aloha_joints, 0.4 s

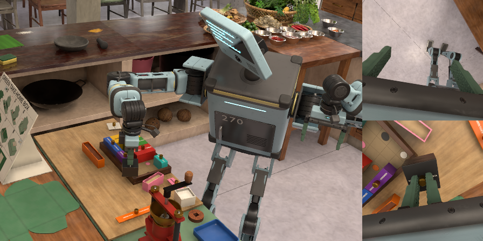R joints 122 55 -83 96 -89 98 -75, 537 -330 935, 0 -1 -100, 90 44 0, 13. L joints 151 66 -81 122 -58 113 -116, 355 306 1104, 1 0 -100, 0 -100 0, 110. Torso joints 360. Base. Camera 1802 228 1875, -84 -25 -48, -33 94 9
[2.638, 1.153, -1.418, 2.136, -1.013, 1.964, -2.025, 1.00, 2.130, 0.953, -1.453, 1.673, -1.549, 1.715, -1.302, 0.12, 0.360, 0.000, 0.000, 0.000]

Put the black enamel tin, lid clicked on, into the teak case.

[2.628, 1.156, -1.423, 2.142, -1.021, 1.957, -2.027, 1.00, 2.117, 1.111, -1.430, 2.067, -1.487, 1.709, -1.441, 0.00, 0.363, 0.000, 0.000, 0.000]
